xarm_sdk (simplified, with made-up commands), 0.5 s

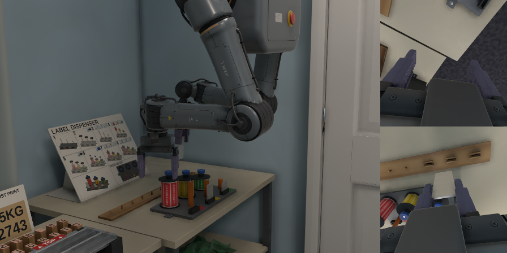R 425 -259 964, 9 1 -100, 0 -100 -1, 39. L 246 153 954, -1 0 -100, -94 -34 0, 94. Base. Camera -547 1247 1347, 52 -84 -18, -85 -52 -2
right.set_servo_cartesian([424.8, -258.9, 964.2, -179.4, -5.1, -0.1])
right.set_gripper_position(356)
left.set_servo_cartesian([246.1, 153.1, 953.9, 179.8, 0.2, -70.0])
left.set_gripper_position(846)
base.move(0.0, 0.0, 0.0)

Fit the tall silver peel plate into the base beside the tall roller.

right.set_servo_cartesian([357.7, -169.0, 978.0, -175.5, -16.4, -0.7])
right.set_gripper_position(0)
left.set_servo_cartesian([245.7, 152.6, 953.8, 179.8, 0.2, -70.0])
base.move(0.1, 0.0, 0.0)
